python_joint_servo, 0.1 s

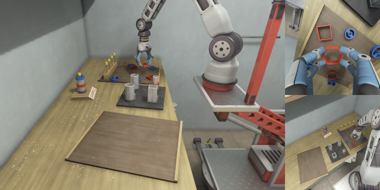R joints 40 32 114 0 35 -66, 654 -322 102, 0 0 -100, 89 45 0, 36, tips 19 -26 146, 18 26 146, -18 25 146, -18 -26 146. Torso joints 441. Base. Camera 672 915 531, -1 -88 -48, -100 0 1
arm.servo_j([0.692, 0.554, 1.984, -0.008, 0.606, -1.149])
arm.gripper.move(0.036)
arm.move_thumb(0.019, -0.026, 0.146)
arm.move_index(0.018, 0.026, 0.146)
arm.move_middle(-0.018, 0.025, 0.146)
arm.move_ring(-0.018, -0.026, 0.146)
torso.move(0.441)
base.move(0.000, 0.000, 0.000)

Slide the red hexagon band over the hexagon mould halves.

arm.servo_j([0.585, 0.501, 2.045, -0.007, 0.598, -1.016])
arm.gripper.move(0.021)
arm.move_thumb(0.018, -0.017, 0.143)
arm.move_index(0.018, 0.012, 0.142)
arm.move_middle(-0.018, 0.011, 0.141)
arm.move_ring(-0.018, -0.010, 0.142)
